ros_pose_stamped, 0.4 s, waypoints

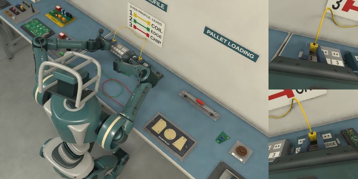R 601 12 911, 89 -14 -44, -15 -99 0, 23. L 637 250 913, 89 -13 -45, -15 -99 0, 23. Base. Camera -411 -613 2168, 51 33 -80, 57 -82 2
right_pose: {position: {x: 0.6011, y: 0.0120, z: 0.9112}, orientation: {x: 0.847, y: -0.066, z: 0.526, w: 0.040}}
right_gripper: {position: 0.0227}
left_pose: {position: {x: 0.6373, y: 0.2498, z: 0.9128}, orientation: {x: 0.848, y: -0.064, z: 0.525, w: 0.038}}
left_gripper: {position: 0.0227}
base: {forward: 0.0000, left: 0.0000, turn_left: 0.000}

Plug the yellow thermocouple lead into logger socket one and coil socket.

right_pose: {position: {x: 0.6017, y: 0.0130, z: 0.9133}, orientation: {x: 0.851, y: -0.064, z: 0.520, w: 0.040}}
right_gripper: {position: 0.0004}
left_pose: {position: {x: 0.6371, y: 0.2500, z: 0.9150}, orientation: {x: 0.852, y: -0.064, z: 0.518, w: 0.039}}
left_gripper: {position: 0.0000}
base: {forward: 0.0004, left: 0.0000, turn_left: 0.000}
